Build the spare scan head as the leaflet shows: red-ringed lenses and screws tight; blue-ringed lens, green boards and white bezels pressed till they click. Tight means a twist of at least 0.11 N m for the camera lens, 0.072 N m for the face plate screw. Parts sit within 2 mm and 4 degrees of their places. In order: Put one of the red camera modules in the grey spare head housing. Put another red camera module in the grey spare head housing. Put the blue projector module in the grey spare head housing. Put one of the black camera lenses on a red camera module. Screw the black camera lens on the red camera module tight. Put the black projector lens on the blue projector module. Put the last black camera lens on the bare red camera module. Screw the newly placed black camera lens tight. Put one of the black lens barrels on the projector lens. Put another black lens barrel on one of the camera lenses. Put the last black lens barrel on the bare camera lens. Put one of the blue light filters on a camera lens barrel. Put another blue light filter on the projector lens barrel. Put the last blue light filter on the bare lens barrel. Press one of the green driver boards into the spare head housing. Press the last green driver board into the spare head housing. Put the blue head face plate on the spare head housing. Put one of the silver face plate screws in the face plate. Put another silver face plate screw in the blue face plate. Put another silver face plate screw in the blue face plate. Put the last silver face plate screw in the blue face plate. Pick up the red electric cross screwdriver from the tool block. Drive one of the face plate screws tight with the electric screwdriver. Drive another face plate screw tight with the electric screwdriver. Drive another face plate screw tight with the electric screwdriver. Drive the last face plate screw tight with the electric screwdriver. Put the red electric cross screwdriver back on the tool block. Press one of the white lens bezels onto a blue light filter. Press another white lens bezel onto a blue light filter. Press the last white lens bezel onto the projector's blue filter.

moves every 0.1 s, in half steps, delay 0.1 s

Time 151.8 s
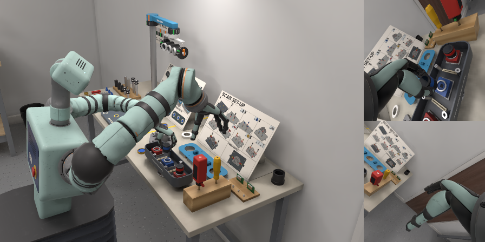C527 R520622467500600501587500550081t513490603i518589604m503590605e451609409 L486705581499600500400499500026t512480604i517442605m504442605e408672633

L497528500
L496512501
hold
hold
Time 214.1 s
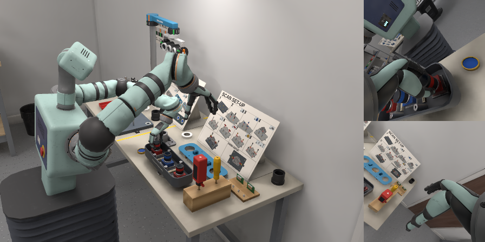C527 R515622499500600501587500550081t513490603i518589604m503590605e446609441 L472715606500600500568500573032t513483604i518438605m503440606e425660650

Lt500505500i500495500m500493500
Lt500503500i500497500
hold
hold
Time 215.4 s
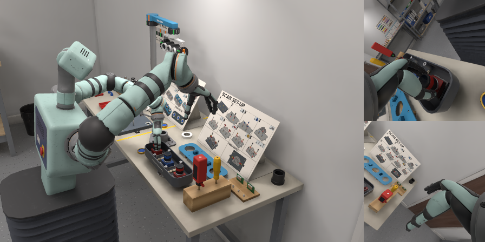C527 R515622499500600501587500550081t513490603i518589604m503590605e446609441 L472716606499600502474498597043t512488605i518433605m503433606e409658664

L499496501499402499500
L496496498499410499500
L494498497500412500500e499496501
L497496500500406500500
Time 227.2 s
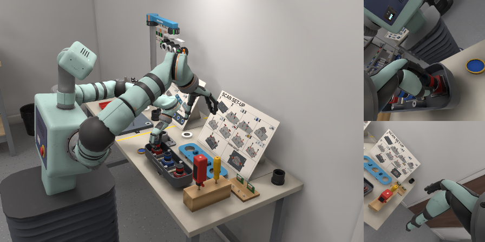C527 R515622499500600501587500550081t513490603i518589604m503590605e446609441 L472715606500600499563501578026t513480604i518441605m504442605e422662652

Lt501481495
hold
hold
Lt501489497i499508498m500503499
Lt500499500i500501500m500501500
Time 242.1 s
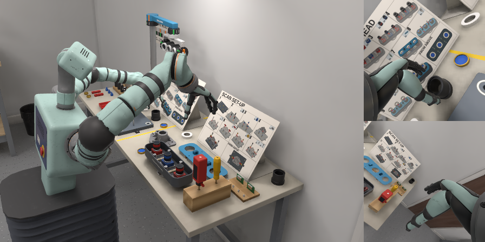C527 R515622499500600501587500550081t513490603i518589604m503590605e447609441 L463718718500600500403500474070t513502604i517419605m503420605e382653674

L500534497500500500500
L499522499
L497510497
hold
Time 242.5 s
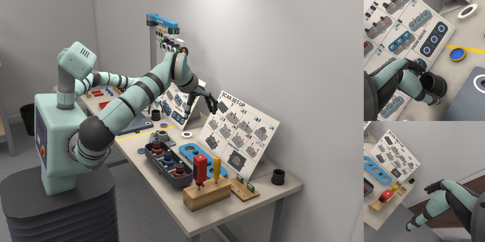C527 R515622500500600501587500550081t513490603i518589604m503590605e447609441 L463726717500600500403500474070t513502604i517419605m503420605e384658674

hold
hold
Lt500494500i500506500m500505500
hold
Lt500494500i500506500m500505500
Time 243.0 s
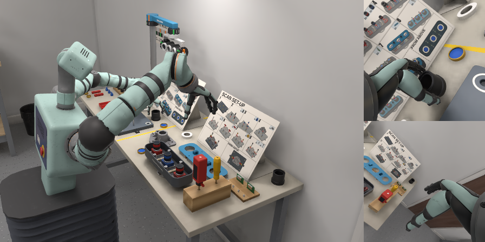C527 R515622499500600501587500550081t513490603i518589604m503590605e447609441 L463727717500600500403500474068t513501604i517421605m503421605e384658674

Lt500494500i500506500m500505500
Lt500494500i500506500m500505500
Lt500495500i500506500m500505500
Lt500495500i500505500m500505500
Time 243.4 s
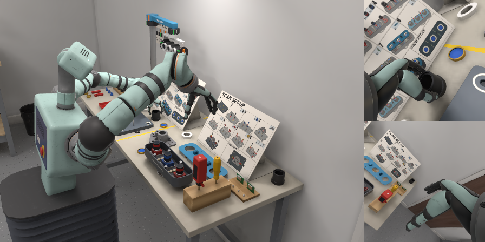C527 R515622499500600501587500550081t513490603i518589604m503590605e447609441 L463727717500600500403500474052t513493604i517429605m504428605e384658674

Lt499500500i500501500m500505500
Lm500505500
Lt500495500i500503500m500501500
Lt501485499i500508500m500502500
Lt502478497i500513499m500504499
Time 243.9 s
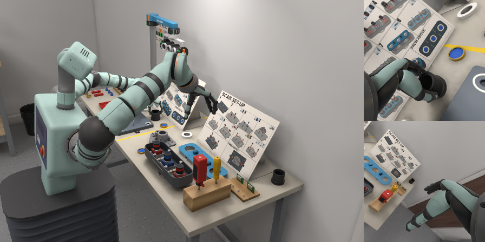C527 R515622499500600501587500550081t513490603i518589604m503590605e447609441 L463727717500600500403500474048t513492604i517431605m503432605e384658674

Lt502478497m500506499
Lt501478496i500515497m500508498
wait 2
Li499514498
hold
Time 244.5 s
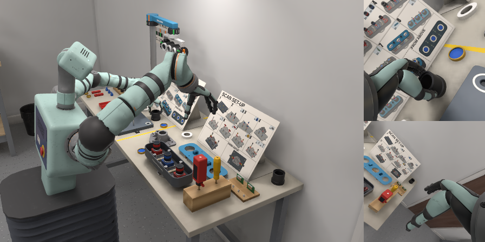C527 R515622499500600501587500550081t513490603i518589604m503590605e447609441 L463727717500600500403500474045t513490604i518432605m503432605e384658674

L499486499
L499464499
L501442483e491458502
L505428458
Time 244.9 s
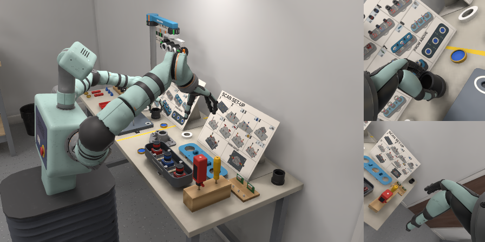C527 R515622500500600501587500550081t513490603i518589604m503590605e447609441 L463722717500600500403500474045t513490604i518432605m503432605e383656674

L507430434
L511448414
L514464403
L514472400
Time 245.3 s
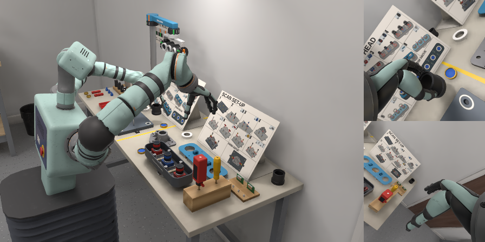C527 R515622499500600501587500550081t513490603i518589604m503590605e446609441 L466710702500600501403500474045t513490604i518432605m503432605e378643674

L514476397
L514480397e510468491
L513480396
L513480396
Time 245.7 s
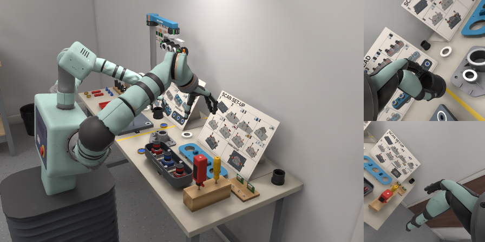C527 R515622499500600501587500550081t513490603i518589604m503590605e447609441 L469705679500600501403500474045t513490604i518432605m503432605e377635672

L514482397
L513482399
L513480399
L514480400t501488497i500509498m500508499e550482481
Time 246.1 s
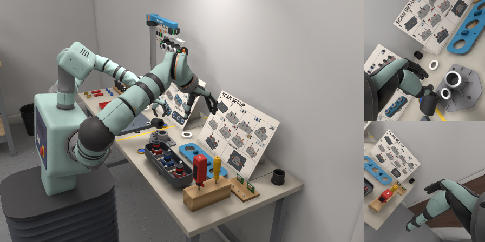C527 R515622499500600501587500550081t513490603i518589604m503590605e447609441 L473702656500600501403500474018t514472602i517445603m503438604e383632670

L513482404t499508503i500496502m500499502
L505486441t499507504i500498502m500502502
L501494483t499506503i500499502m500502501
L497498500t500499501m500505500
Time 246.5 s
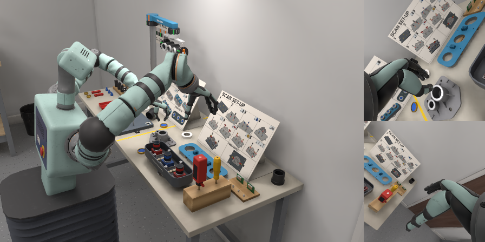C527 R515622499500600501587500550081t513490603i518589604m503590605e447609441 L476699640500600501403500474020t513475604i517444605m503441605e391628667

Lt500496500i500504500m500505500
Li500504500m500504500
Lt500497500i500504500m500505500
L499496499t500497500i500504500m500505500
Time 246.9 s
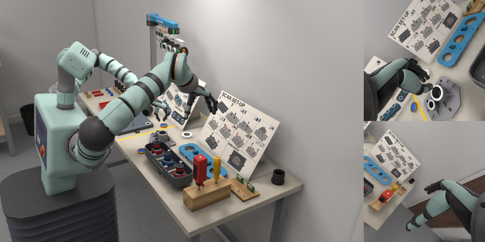C527 R515622499500600501587500550081t513490603i518589604m503590605e447609441 L476699641500600500403500474011t513472604i517449605m503447605e391628667

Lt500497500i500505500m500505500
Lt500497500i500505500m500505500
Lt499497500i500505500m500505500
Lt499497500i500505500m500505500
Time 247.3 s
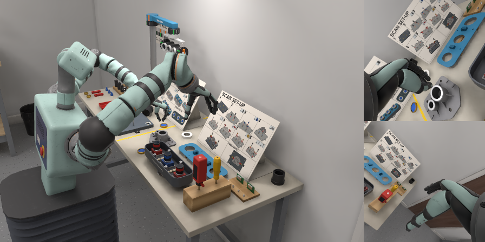C527 R515622499500600501587500550081t513490603i518589604m503590605e447609441 L476699640500600500403500474002t513468604i517454605m503453605e391628667

Lt500497500m500505500 B498505500
Lt500496501 B493516501
Lt501496499i500505498m500502499 B487530502
Lt501487495i499510496m500504498 B483541502
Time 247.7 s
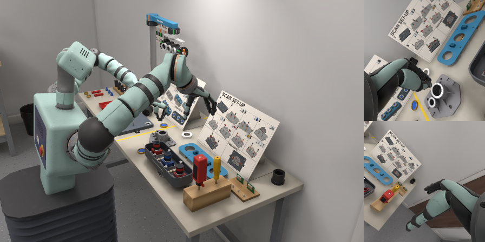C527 R513623501499600501587500550081t513490603i518589604m503590605e444609443 L473699643499600501403499474000t512466605i518457606m503458605e388628669

Lt501492497i500506498m500503499 B481546502
Lt501495499i500503499m500501500 B481544502
B485537501
Lt501497499i499502499 B490524501
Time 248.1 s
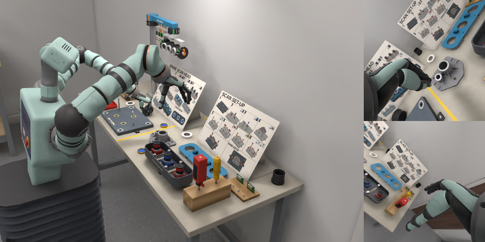C527 R493621518500600500586500550081t513490603i518589604m503590605e428609456 L453699658501600500404500474000t512465605i518458605m503459605e371628682

Lt501497499 B496509501
Lt501498499i500501500
Lt501497499
hold
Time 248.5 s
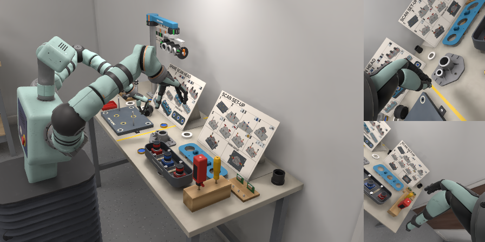C527 R492623519499600501586500550081t513490603i518589604m503590605e424609460 L451699659500600500404500474000t512466605i518459605m503459605e367628686

Lt501496499
hold
hold
hold
